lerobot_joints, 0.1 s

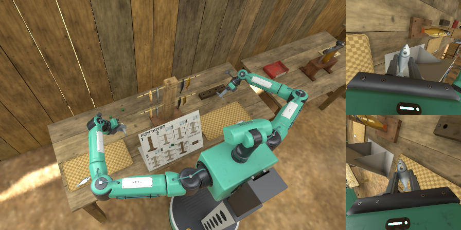R joints 89 71 -96 98 -49 67 -13, 556 -326 189, -1 69 -72, 48 -63 -61, 26. L joints 87 70 -92 84 -47 77 1, 592 404 196, 0 -69 -72, -10 -72 69, 26. Torso joints 590. Base. Camera -146 547 1481, 45 -31 -84, -46 -88 8
{"right_j1.pos": 89.2, "right_j2.pos": 71.1, "right_j3.pos": -96.2, "right_j4.pos": 98.5, "right_j5.pos": -49.1, "right_j6.pos": 66.5, "right_j7.pos": -13.0, "right_grip.pos": 23, "left_j1.pos": 87.0, "left_j2.pos": 69.8, "left_j3.pos": -92.2, "left_j4.pos": 83.9, "left_j5.pos": -46.7, "left_j6.pos": 76.5, "left_j7.pos": 0.7, "left_grip.pos": 23, "t1.pos": 590.2, "forward.pos": 0.0, "left.pos": 0.0, "turn_left.pos": 0.0}

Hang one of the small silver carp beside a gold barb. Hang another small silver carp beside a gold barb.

{"right_j1.pos": 87.1, "right_j2.pos": 71.1, "right_j3.pos": -93.5, "right_j4.pos": 98.7, "right_j5.pos": -50.3, "right_j6.pos": 67.0, "right_j7.pos": -35.0, "right_grip.pos": 21, "left_j1.pos": 83.9, "left_j2.pos": 70.0, "left_j3.pos": -88.3, "left_j4.pos": 84.0, "left_j5.pos": -47.8, "left_j6.pos": 77.0, "left_j7.pos": -26.1, "left_grip.pos": 21, "t1.pos": 590.5, "forward.pos": 0.0, "left.pos": 0.1, "turn_left.pos": 0.0}
